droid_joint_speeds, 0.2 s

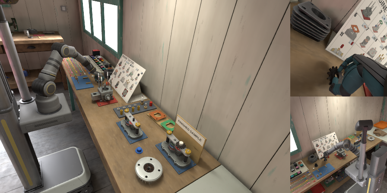R joints -40 37 3 91 -51 47 100, 494 273 35, 0 0 -100, 92 -39 0, 9, tips 15 23 91, 15 53 92, 5 37 55. Torso joints 461. Base. Camera 70 -1084 726, 49 71 -51, 85 -53 8

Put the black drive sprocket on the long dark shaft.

[0.22, -0.18, 0.11, -0.29, 0.24, 0.21, -0.62, 1.00, 0.000, 0.000, 0.000, 0.000, 0.000, 0.000, 0.000, 0.000, 0.000, 0.000, 0.000, 0.000, 0.00]
